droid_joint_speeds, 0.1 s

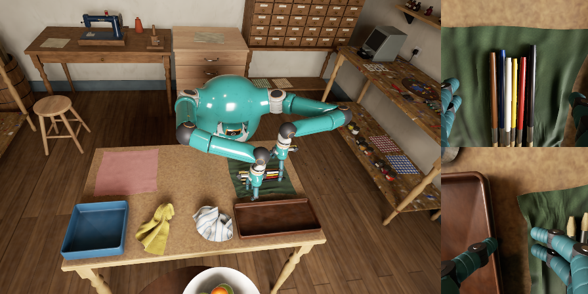R joints 127 35 -86 82 -77 84 73, 522 30 62, -1 0 -100, -100 1 1, 40, tips 0 -29 145, 12 28 147, -12 28 147. L joints 111 79 -70 132 -79 87 80, 388 180 69, 0 -1 -100, 100 0 0, 126, tips 0 75 146, 12 -74 147, -12 -74 147. Torso joints 372. Base. Camera 1191 -264 1000, -71 14 -69, 13 99 7

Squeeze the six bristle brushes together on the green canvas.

[0.00, -0.01, 0.00, -0.02, 0.00, 0.00, -0.01, 0.69, 0.000, 0.000, 0.000, 0.000, 0.000, 0.000, 0.000, 0.000, 0.000, 0.00, 0.00, 0.00, -0.01, 0.00, 0.00, -0.01, 0.00, 0.000, 0.000, 0.000, 0.000, 0.000, 0.000, 0.000, 0.000, 0.000, 0.000, -0.162, 0.000, 0.00]
